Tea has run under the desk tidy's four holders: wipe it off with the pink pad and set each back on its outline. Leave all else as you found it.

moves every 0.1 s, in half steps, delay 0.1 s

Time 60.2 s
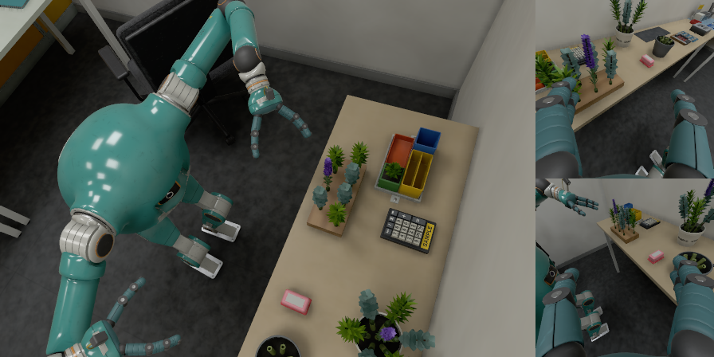C564 R410701264571540557559510420126t500425646i512574647m488574647e334742236 L477713372532547418410489459126t500575645i512426647m488426647e441703490

hold
R500496500 L500496500
R500484500e508490500 L499484501e504500499
R499470501e514478500 L499468501e507492498
R499458501499500499500e514468500 L500456500499500499500e508480497
R497448500e513458498 L500450500e507472496
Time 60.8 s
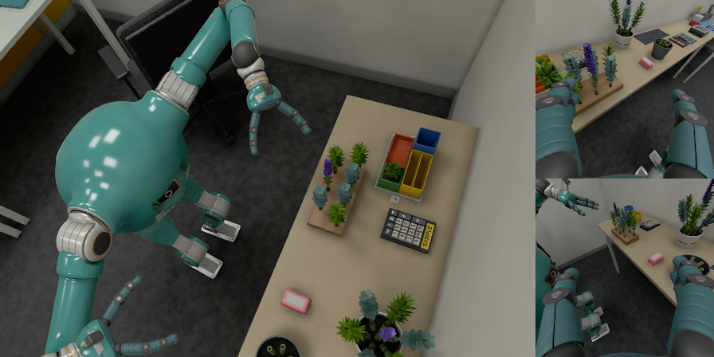C564 R410694265571540557559509420126t500425646i512574647m488574647e336738236 L477706372532547417410489459126t500575645i512426647m488426647e443701490

R499448499e508454500 L500448500e506466497
R500454500e504456501 L499452501e501460499
R499458501e503460503 L499456501501500499500e500458500
R499454501e503458503 L499456501e499458499
R500454500e501458504 L500456500e497456500
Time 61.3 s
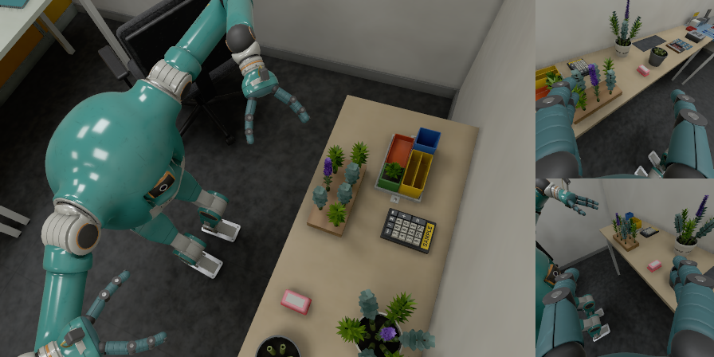C564 R409681265571540557559509420126t500425646i512574647m488574647e338725236 L477692372532547418409490459126t500575645i512426647m488426647e443690489

R500456500499500499500e500458506 L500456500e494452503
R500458500e499460507 L500456500e492450503
R499458499e499458507 L501456501e492448503
R500458500e497458509 L501458501e492448503
R503466500e494460511 L500466500e487444504
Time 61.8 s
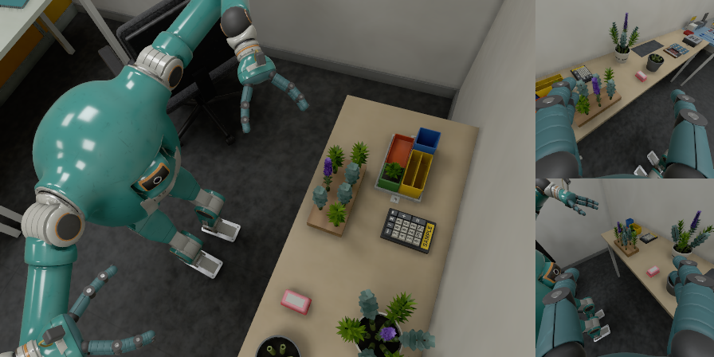C564 R409668265572540557560508420126t500425646i512574647m488574647e338713238 L477680372532547417409490459126t500575645i512426647m488426647e442676489

R504480499501500501500e492472514 L503480500e486444506
R504496496503502503500e493488510 L504498499500498503500e494472503
R503504497 L504506499e503498497
L501504499501500501500e507508496
Le503504500
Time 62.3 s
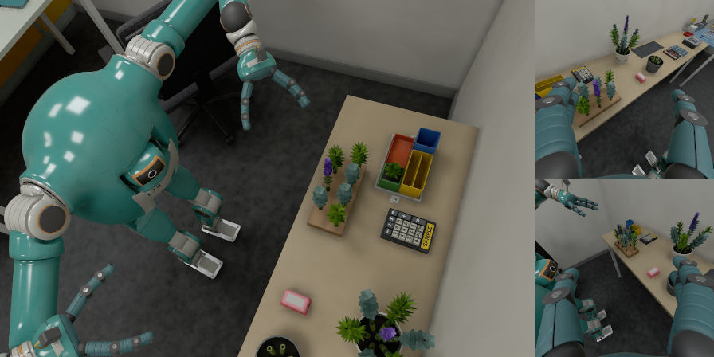C564 R410667264571540557559510420126t500425646i512574647m488574647e336710240 L478679372532547418410489459126t500575645i512426647m488426647e440669490

hold
hold
E512512
E536538
E566570
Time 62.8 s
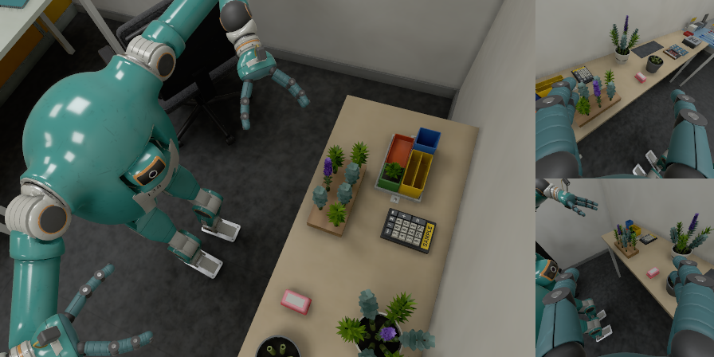C564 R410666264571540557559510420126t500425646i512574647m488574647e336710240 L477678372532547418410489459126t500575645i512426647m488426647e441669490

E588593
E592597
E576580
hold
hold
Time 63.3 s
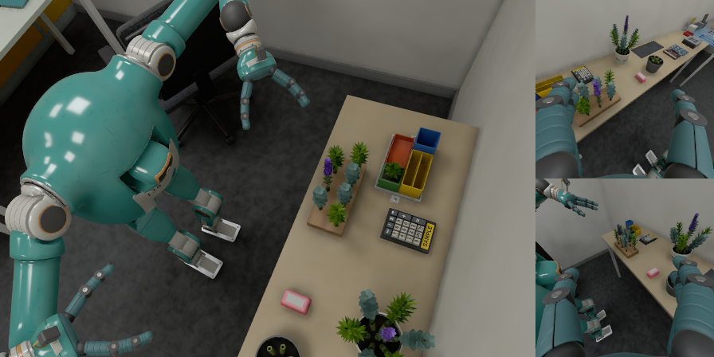C564 R410666264571540557559510420126t500425646i512574647m488574647e336709240 L477678372532547418410489459126t500575645i512426647m488426647e441669490

hold
hold
hold
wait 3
B502503500
B505507499
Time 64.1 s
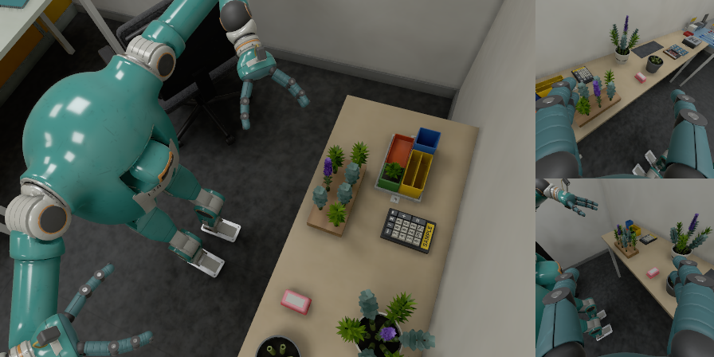C564 R410666264572540557559510420126t500425646i512574647m488574647e337709240 L477678372532547418410489459126t500575645i512426647m488426647e441669490

B508512498
B511516498
B514520498
B516523497
L503500501 B518526496
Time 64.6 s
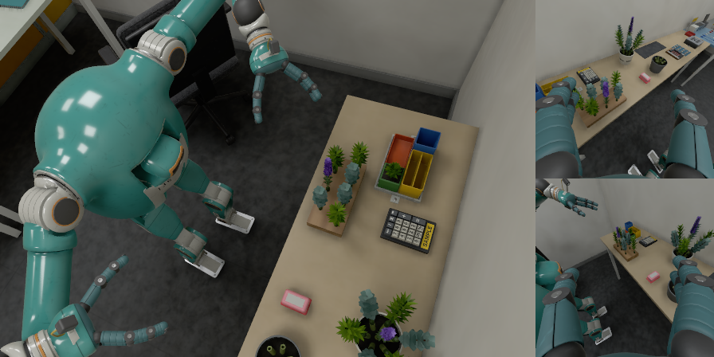C564 R419666270572540557558510419126t500425646i512574647m488574647e346709246 L487678377531547418409489459126t500575645i512426647m488426647e452669495

B520529496
B522532496
B524534496
B525536496
B525537496
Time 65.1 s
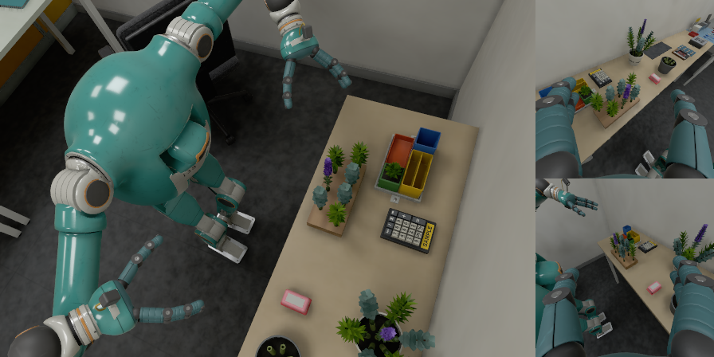C564 R436666279573540555557510418126t500425646i512574647m488574647e362709257 L506678385530547417409489461126t500575645i512426647m488426647e472669504

B525537495
B526537495
B526537495
B525536495
B524534496
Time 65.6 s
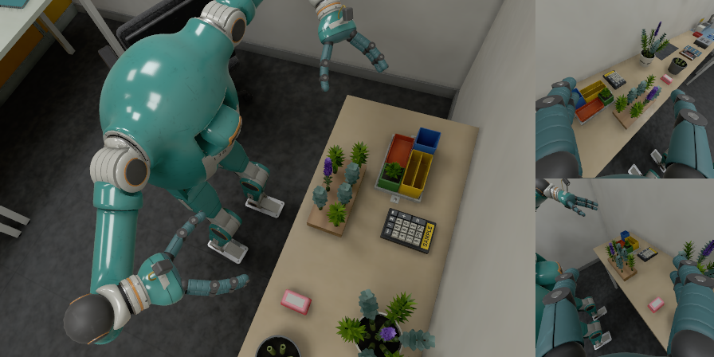C564 R456666290574540554555510417126t500425646i512574647m488574647e382709269 L528678395528547417408489463126t500575645i512426647m488426647e496669514

B522532496
B520530496
B519528496
B517524497
B514520498
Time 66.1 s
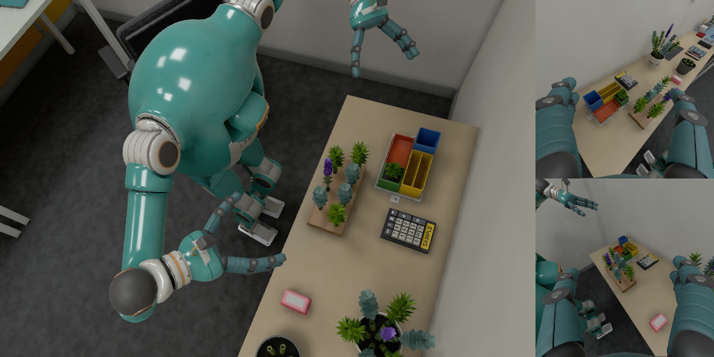C564 R472666299575540553554510416126t500425646i512574647m488574647e397709278 L546678402527547416407489464126t500575645i512426647m488426647e515669522

B511516498
B508513498
B506509499
hold
hold
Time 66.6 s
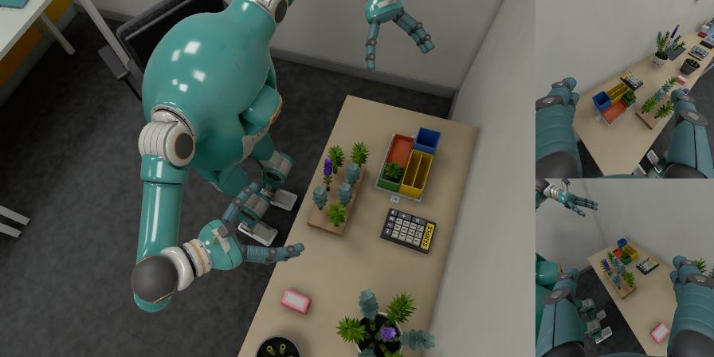C564 R478666302575540553554510416126t500425646i512574647m488574647e403709282 L552678405527547416407489464126t500575645i512426647m488426647e522669525

hold
hold
hold
hold
hold
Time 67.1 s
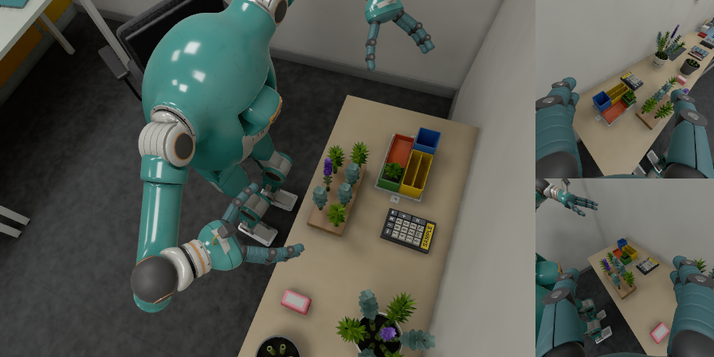C564 R478666302575540553554510416126t500425646i512574647m488574647e403709281 L552678405527547416407489464126t500575645i512426647m488426647e522669525

hold
L507512497502506499500t500494500i500506500m500506500
L519528493506512498500t500488500i500512500m500512500
L529542487507520497500t500488500i500512500m500512500
L537552486509524496500t500490500i500511500m500511500e525504482
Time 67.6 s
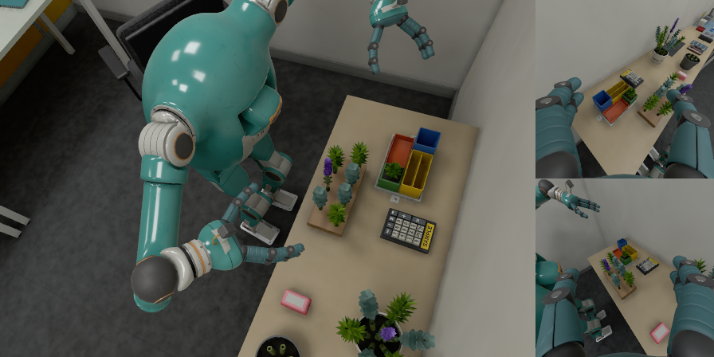C564 R478666302575540553554510416126t500425646i512574647m488574647e403709281 L555684403519550416404491473110t500564646i512437647m488437647e523666523

Re500500500 L545558485509526495500t500493500i500511500m500511500e546564469
L546566480511530496500t500495500i500511500m500511500e556592457
L545570478513530495500t500495500i500511500m500511500e553586448
L543572479513530495500t500494500i500504500m500504500e545574444
L543570479513530495500t500492500i500504500m500504500
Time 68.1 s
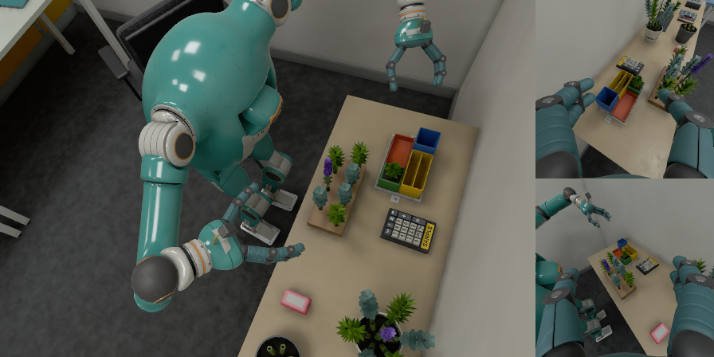C564 R478667302575540553554510416126t500425646i512574647m488574647e403709282 L566702398498558419400497499086t500555646i512452647m488452647e536687511

L543566479511532496500t500491500i500503500m500503500
L543570479511532496500t500498500i500505500m500505500
L545570478512530493500i500502500m500502500
L543564479512528493500t500498500
L538558483511526496500t500494500i500505500m500505500
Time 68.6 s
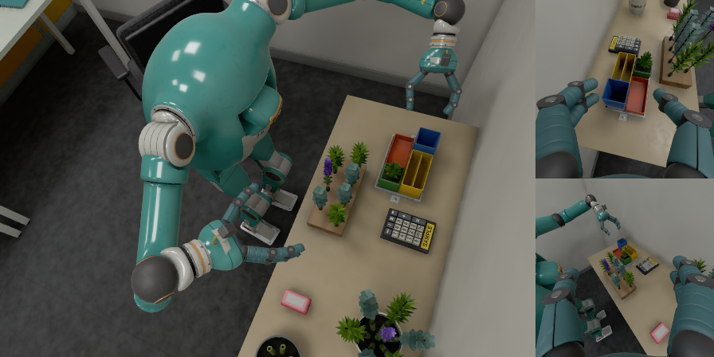C564 R478666302575540553554510416126t500425646i512574647m488574647e403709281 L578721392478567429404500529077t500549646i512455647m488455647e546698491

L527544487507520497500t500485499i500512499m500512499
L518528491505512496500t500499500i500501500m500501500
L509514496503506497500i500495500m500495500
Lt500506500
hold
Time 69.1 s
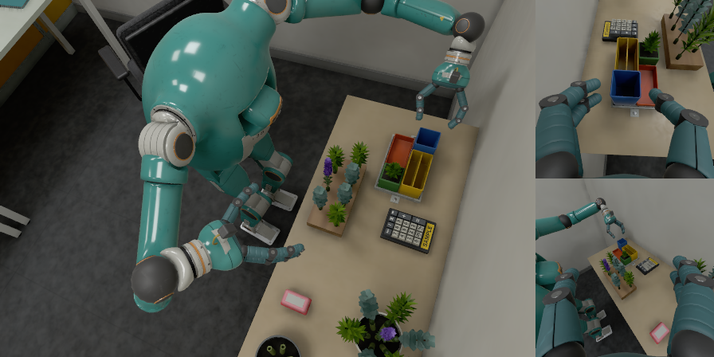C564 R478666302575540553554510416126t500425646i512574647m488574647e403709282 L582728390471570434408500540071t500545646i512457647m488457647e549700483

hold
L496516489
L489532478
L485544472
L485546472t500496500i500504500m500504500
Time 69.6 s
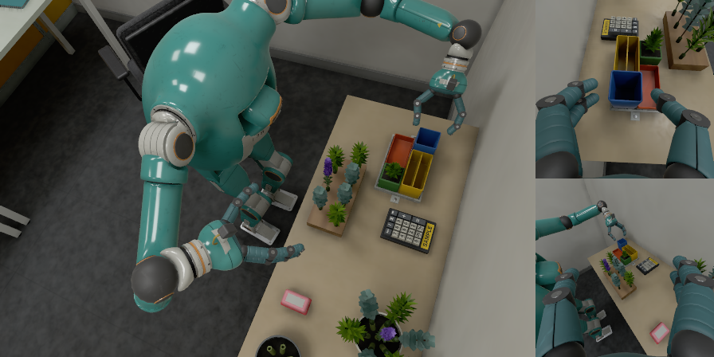C564 R478666302575540553554510416126t500425646i512574647m488574647e403709282 L580734386472570434408500540073t500546646i512455647m488455647e548703481

L489544476i500505500m500505500
L494534483t500495500i500505500m500505500
L497520493t500496500i500505500m500505500
Lt500495500i500505500m500505500
L500502500t500495500i500505500m500505500
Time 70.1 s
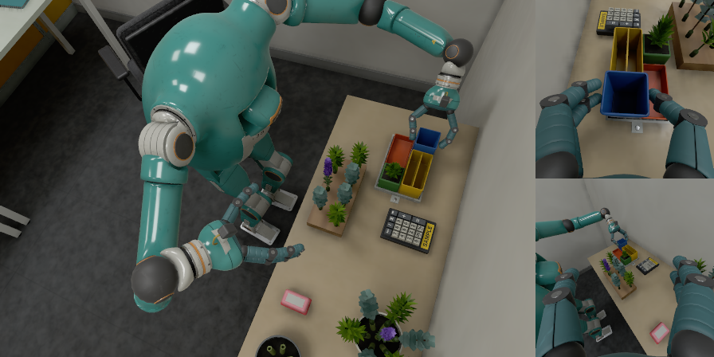C564 R478666302575540553554510416126t500425646i512574647m488574647e403709282 L578741382472570434408500540060t500539646i512462647m488462647e547707479

Lt500495500i500505500m500505500
Lt500499500i500505500m500505500
Lt500497499i500502499m500502499
L500498500t500490498i500506499m500506499
L501484502t500483496i500510498m500510498
L505464502t500482496i500512498m500512498
L514444508i500514498m500514498
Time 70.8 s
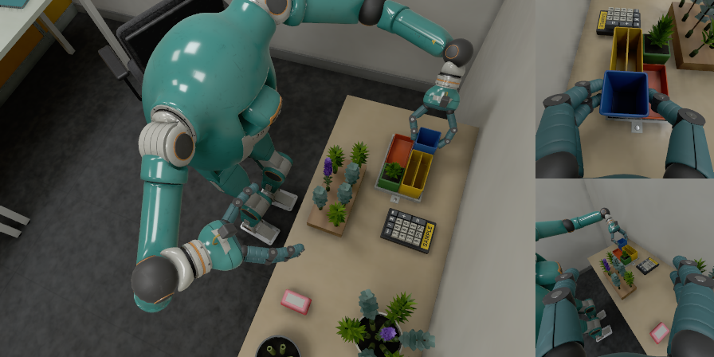C564 R478666302575540553554510416126t500425646i512574647m488574647e403709282 L578739382472570434408500540053t500536645i512465646m488465646e548705479

L522436513t500483497
L535452523
L543480533
L551514543
L556540549
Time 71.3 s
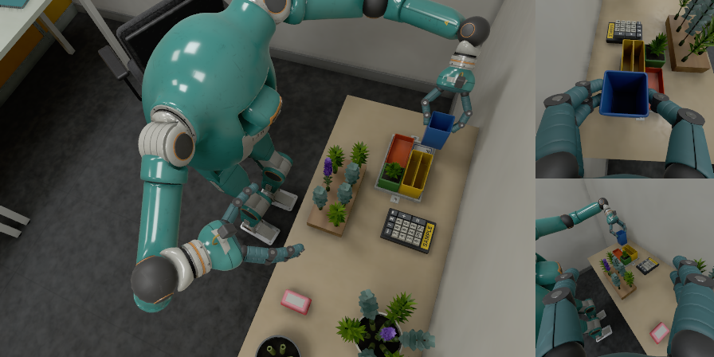C564 R478666302575540553554510416126t500425646i512574647m488574647e403709282 L587729388472570434408500540053t500536645i512465647m488465647e550699478

L547552544
L537552535
L521546520
L508536505t500487497i500510498m500510498
L503522501t500496500i500503500m500503500
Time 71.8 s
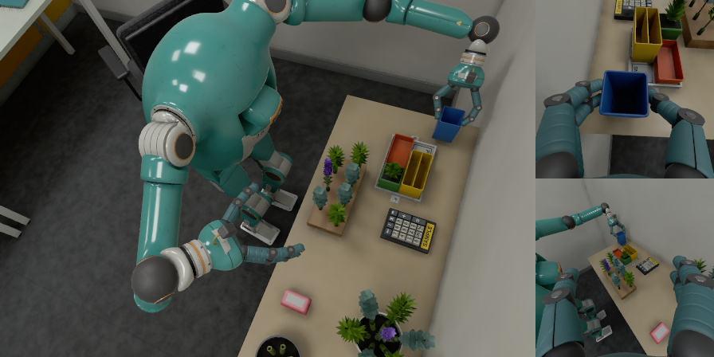C564 R478666302575540553554510416126t500425646i512574647m488574647e403709282 L597742397471570434408500540053t500536645i512465647m488465647e550702475

Lt500501500i500499500m500499500
Lt500502500i500498500m500498500
Lt500503500i500497500m500497500
Lt500504500i500496500m500496500
Lt500509500i500491500m500491500
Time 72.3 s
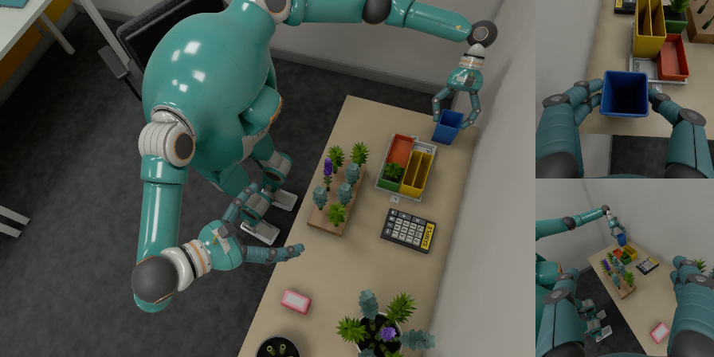C564 R478666302575540553554510416126t500425646i512574647m488574647e403709282 L597743397472570434408500540059t500539646i512463647m488463647e550703475

hold
hold
L499484503
L500466504
L492456495
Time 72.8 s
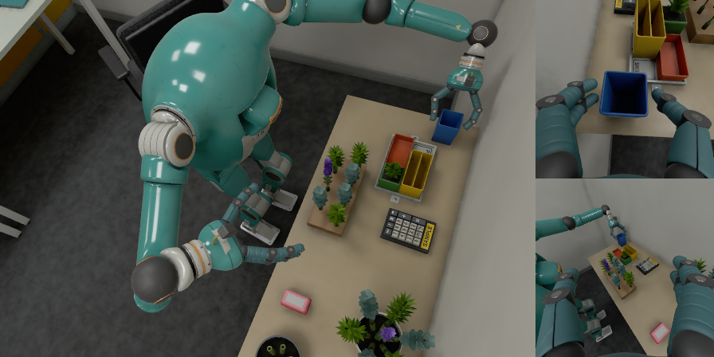C564 R478666302575540553554510416126t500425646i512574647m488574647e403709282 L597741398472570434408500540075t500547646i512455647m488455647e550701476

L479458480t500499500i500501500m500501500
L463466461
L450476442
L439490431499502503500
L438498429
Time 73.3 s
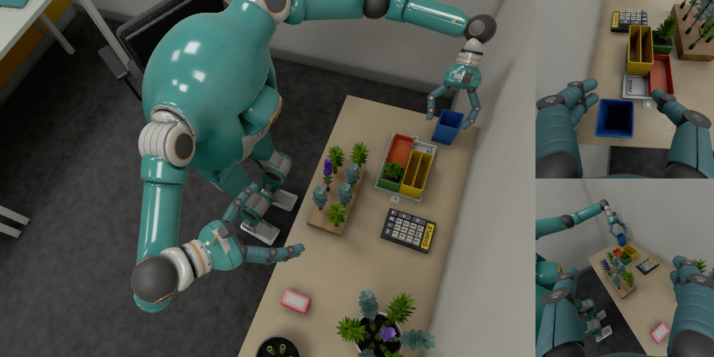C564 R478666302575540553554510416126t500425646i512574647m488574647e403709282 L587732388472570435408500540074t500547646i512455647m488455647e550701477

L442508434
L447514441
L461514455
L474510471
L489506487
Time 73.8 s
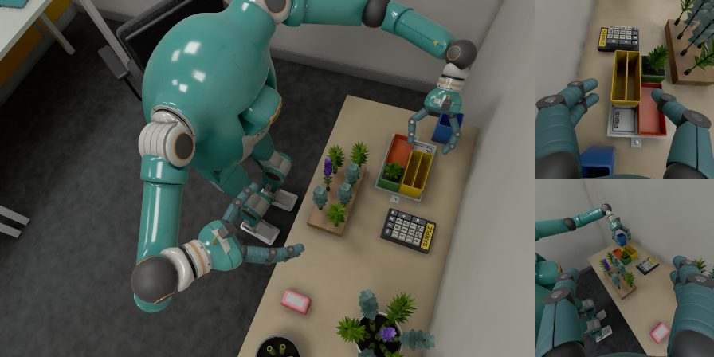C564 R478666302575540553554510416126t500425646i512574647m488574647e403709282 L574734373471570434408500540074t500547646i512455647m488455647e549705472

L496504495
hold
hold
L496514491
L493532481
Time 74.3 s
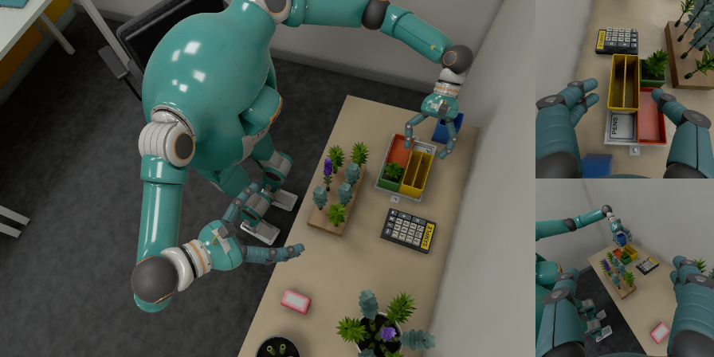C564 R478666302575540553554510416126t500425646i512574647m488574647e403709282 L573735371471569434408500540074t500547646i512455647m488455647e549705472

L489546476
L490548474498500501500t500497500i500504500m500504500
L492542479t500496500i500505500m500505500
L495532487t500495500i500505500m500505500
L498520494t500495500i500505500m500505500
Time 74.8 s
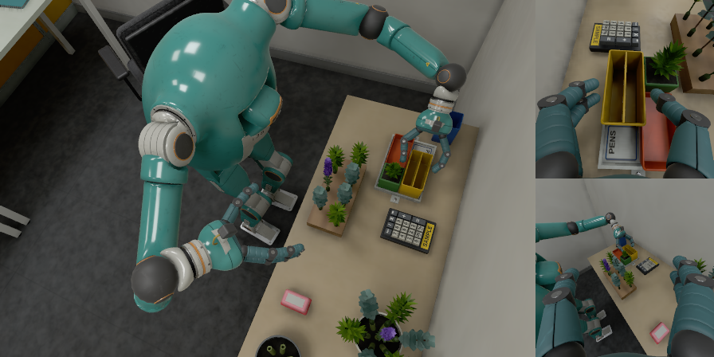C564 R478666302575540553554510416126t500425646i512574647m488574647e403709282 L570746365470569434409499541068t500544646i512459647m488459647e548711467

Lt500495500i500505500m500505500
L500502500t500495500i500505500m500505500
Lt500495500i500505500m500505500
Lt500495500i500505500m500505500
Lt500497500i500502500m500502500
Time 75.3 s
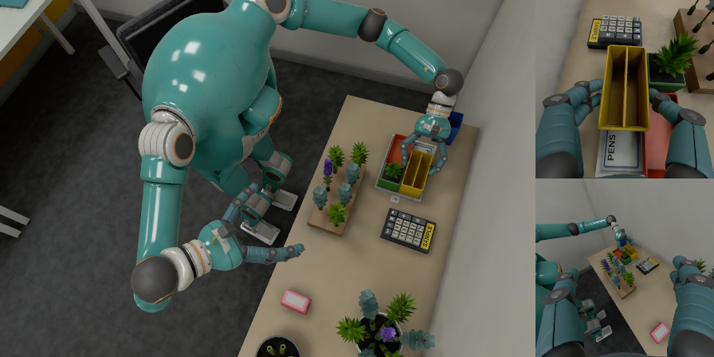C564 R478666302575540553554510416126t500425646i512574647m488574647e403709282 L570748365470569434409500540055t500537646i512465647m488465647e547712467

L500496500t500491498i500506499m500506499
L499480498t500484497i500511498m500511498
L500460496t500483496i500513497m500513497
L503434492t500482496i500515497m500514497
L505414490
L506402489
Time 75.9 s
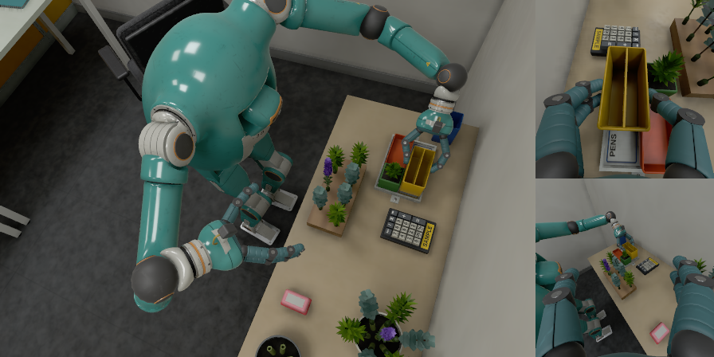C564 R478666302575540553554510416126t500425646i512574647m488574647e403709282 L570738364470569434409500540053t500536645i512466647m488466646e550706466

L508404493
L513420512
L521446537
L520478563
L512504581
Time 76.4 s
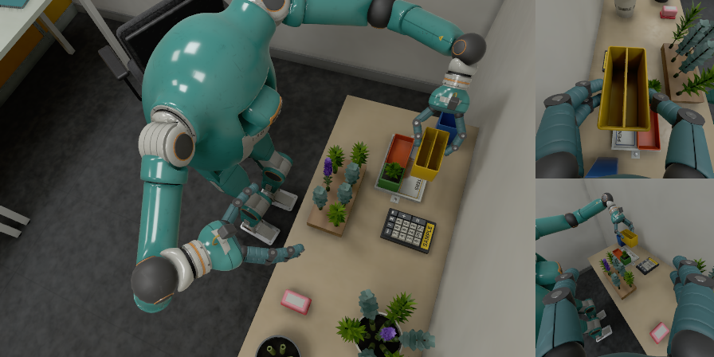C564 R478666301575540553554510416126t500425646i512574647m488574647e403709282 L574718368471569434409500540053t500536645i512466647m488466646e552697469

L486526585
L457540577
L436548561
L426550548
L421552539
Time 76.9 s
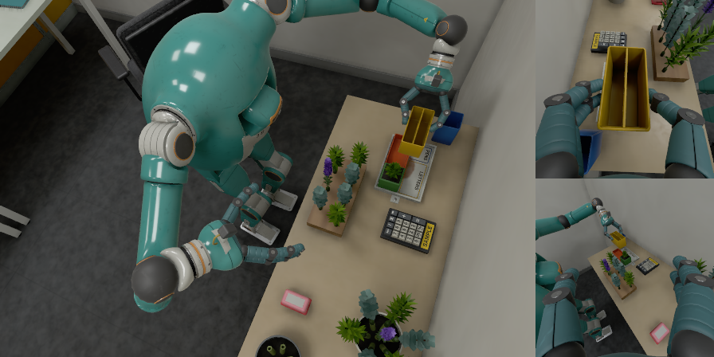C564 R478666302575540553554510416126t500425646i512574647m488574647e403709282 L565727388471569434408500540053t500536645i512466647m488466646e544702492

L417552536
L417552536
L419552535
L429552532
L444552526
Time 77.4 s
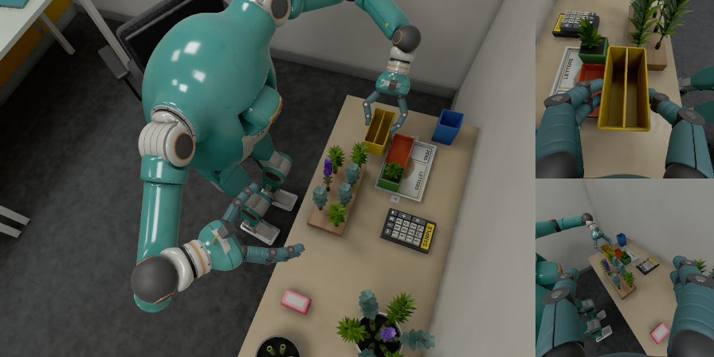C564 R478666302575540553554510416126t500425646i512574647m488574647e403709282 L542741398471569433408500540053t500536645i512466647m488466646e533705508

L467546515502502499500
L489538504t500487497i500511498m500510498
L497522499500500500500t500495500i500504500m500504500
L500510500t500501500i500499500m500499500
Lt500502500i500498500m500498500
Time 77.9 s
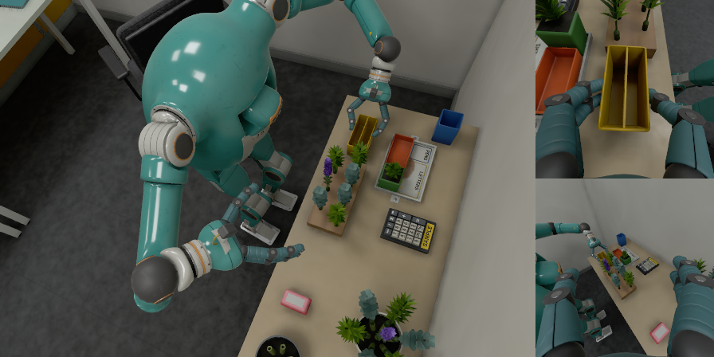C564 R478666302575540553554510416126t500425646i512574647m488574647e403709282 L536750400471569433408500540054t500537646i512465647m488465647e530708510

Lt500503500i500497500m500497500
Lt500504500i500496500m500496500
Lt500509500i500491500m500491500
hold
Lt500505500
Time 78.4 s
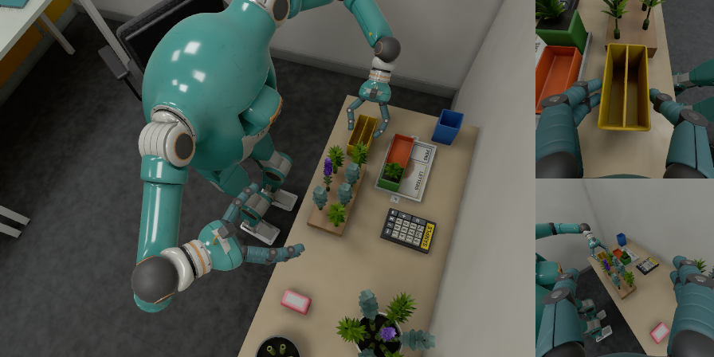C564 R478666302575540553554510416126t500425646i512574647m488574647e403709282 L536750401471569434408500540069t500544646i512458647m488458647e530708510

hold
L501496502
L502480506
L505462509t500499500i500501500m500501500
L511442506
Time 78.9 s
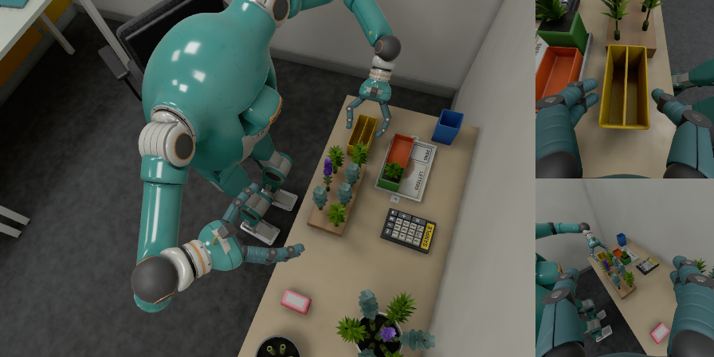C564 R478666302575540553554510416126t500425646i512574647m488574647e403709282 L537747402471569434408500540075t500547646i512455647m488455647e530705511

L518430497
L530442473
L541462446
L548482424502500499500
L550492414
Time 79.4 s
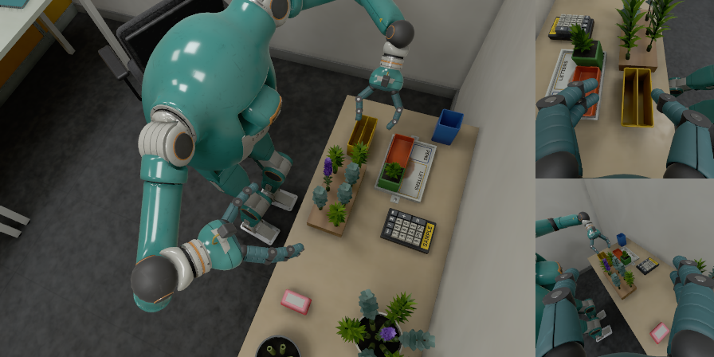C564 R478666302575540553554510416126t500425646i512574647m488574647e403709282 L545734394471569434409500540074t500546646i512455647m488455647e539704500

L549496415
L543496423502498499500
L533496442
L522498463
L511500483
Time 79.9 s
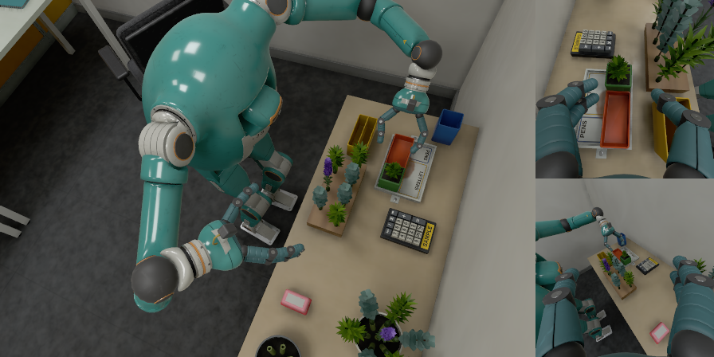C564 R478666301575540553554510416126t500425646i512574647m488574647e403709281 L556733374471571435408499540074t500546646i512455647m488455647e547706480

hold
hold
L500500500
L499502498
L496516491
L494532483
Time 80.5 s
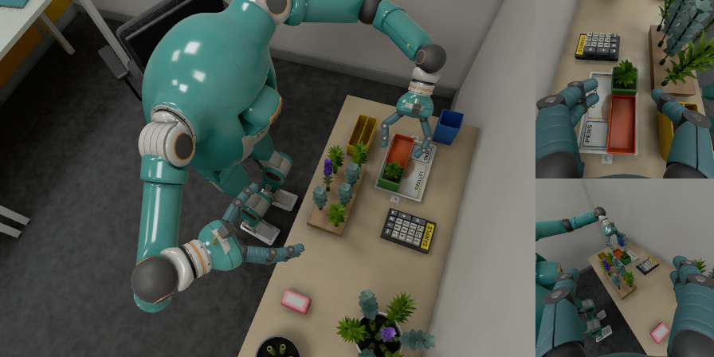C564 R478666302575540553554510416126t500425646i512574647m488574647e403709282 L557734372472571435408500540074t500546646i512455647m488455647e547707479

L490548474
L485558467
L485554467
L488544470t500496500i500504500m500504500
L488532475t500495500i500505500m500505500
